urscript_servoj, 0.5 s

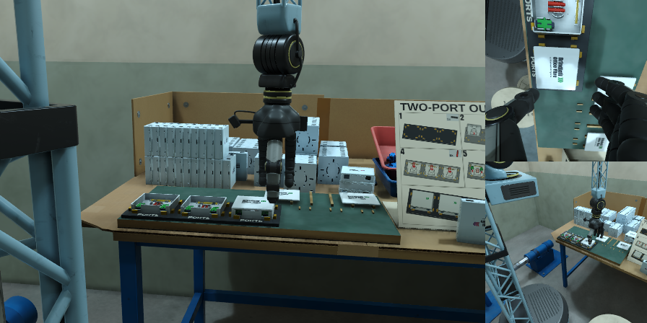R joints 5 69 0 109 5 2 -31, 591 -47 87, -1 0 -100, 93 36 -1, 100, tips 0 -63 176, 30 61 178, 0 61 178, -30 61 178. Torso joints 799. Base. Camera -257 -421 339, 86 46 -21, 47 -88 1
servoj([0.0796, 1.2117, -0.0077, 1.9083, 0.0890, 0.0311, -0.5370])
rq_move(87)
set_thumb([0.000, -0.063, 0.176])
set_index([0.030, 0.061, 0.178])
set_middle([0.000, 0.061, 0.178])
set_ring([-0.030, 0.061, 0.178])
set_torso([0.799])
set_base([0.000, 0.000, 0.0000])

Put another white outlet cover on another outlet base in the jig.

servoj([0.1825, 1.2513, -0.0076, 1.6694, 0.0366, 0.2189, -0.5866])
rq_move(86)
set_base([0.000, 0.000, 0.0001])
